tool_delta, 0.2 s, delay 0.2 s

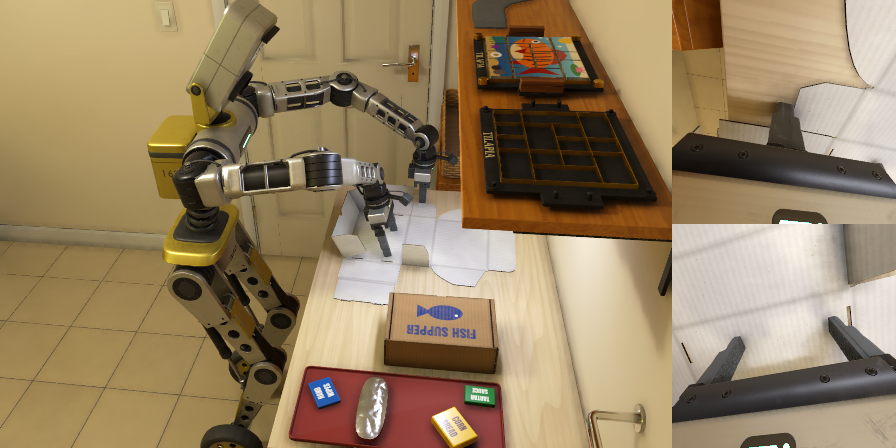R 113 1043 1403, 26 96 -6, -21 0 -98, 109. L 226 1048 1613, 0 100 1, -21 1 -98, 0. Base. Camera 1060, -2 57 82, 100 4 0

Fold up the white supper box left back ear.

R496500513500499500501 L502508480500500500500 B500500500
